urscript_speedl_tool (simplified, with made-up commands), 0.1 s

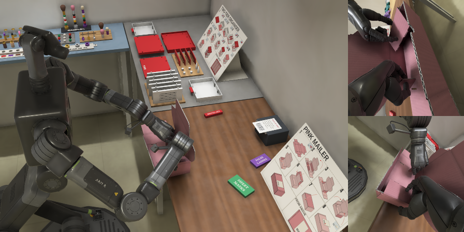R 11 1220 1135, 2 100 -6, -17 6 98, 31, tips 15 16 124, 15 80 125, 6 45 72, -10 40 64, -21 39 58. L -9 1261 1311, 42 84 35, -64 0 77, 0, tips 16 -36 107, 19 -50 108, 6 -45 62, -10 -43 56, -22 -42 51. Base. Camera 2088, 1 65 76, 100 -1 0

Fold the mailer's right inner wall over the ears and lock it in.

right: speedl(in_tool([0.018, -0.004, -0.003, -0.17, 0.04, 0.47]), a=5)
right: rq_move(156)
right: set_thumb([0.003, -0.049, 0.003])
right: set_index([0.005, 0.066, -0.001])
right: set_middle([0.000, 0.000, 0.000])
right: set_ring([0.000, 0.000, 0.000])
right: set_little([-0.004, 0.000, 0.012])
left: speedl(in_tool([0.000, 0.000, 0.000, 0.00, 0.00, 0.00]), a=5)
left: rq_move(255)
left: set_thumb([0.000, 0.000, 0.000])
left: set_index([0.000, 0.000, 0.000])
left: set_middle([0.000, 0.000, 0.000])
left: set_ring([0.000, 0.000, 0.000])
left: set_little([0.000, 0.000, 0.000])
set_base([0.000, 0.000, 0.00])
